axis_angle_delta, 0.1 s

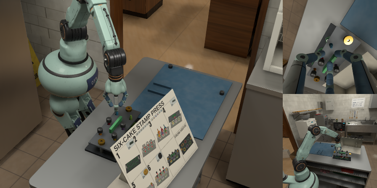R 366 -381 127, -1 -1 -100, 99 -12 0, 29, tips 0 -23 146, 20 11 146, -20 11 145. Base. Camera 859 -1611 1211, -23 76 -61, 95 30 2

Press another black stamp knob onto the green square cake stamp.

position: 1.1 5.4 0.3; rotation: 0.13 -0.01 0.99 4.1; gripper: 3.3; thumb: 0.0 -0.1 0.0; index: 0.1 0.0 0.0; middle: -0.1 0.1 0.0
